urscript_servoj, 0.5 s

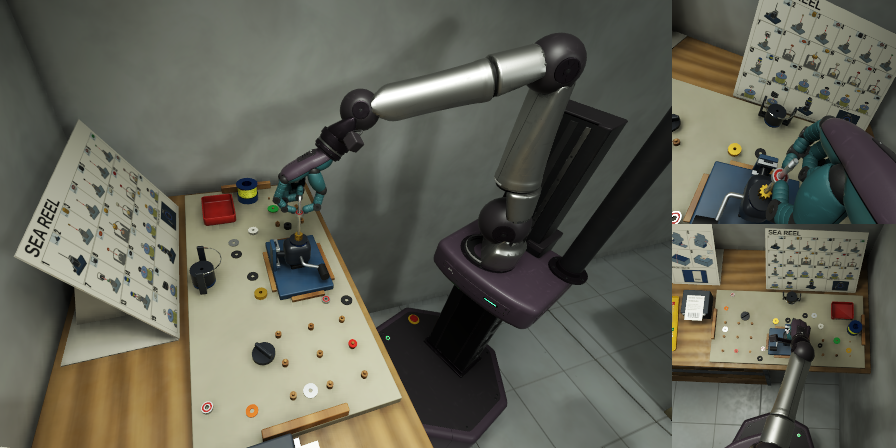R joints 60 8 24 100 20 37 -13, 492 -233 1033, 13 22 -97, 86 -52 0, 4, tips 18 32 107, 18 59 108, 7 44 67, -10 41 60, -21 40 55. Torso joints 576. Base. Camera 809 232 1484, -52 -57 -64, -79 61 9
servoj([1.0457, 0.1444, 0.4268, 1.7509, 0.3487, 0.6510, -0.2251])
rq_move(243)
set_thumb([0.018, 0.032, 0.107])
set_index([0.018, 0.059, 0.108])
set_middle([0.007, 0.044, 0.067])
set_ring([-0.010, 0.041, 0.060])
set_little([-0.021, 0.040, 0.055])
set_torso([0.576])
set_base([0.000, 0.000, 0.0000])

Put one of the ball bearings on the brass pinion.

servoj([1.0428, 0.2062, 0.4342, 1.8432, 0.3854, 0.5056, -0.2957])
set_thumb([0.018, 0.031, 0.107])
set_index([0.018, 0.060, 0.108])
set_little([-0.020, 0.039, 0.056])
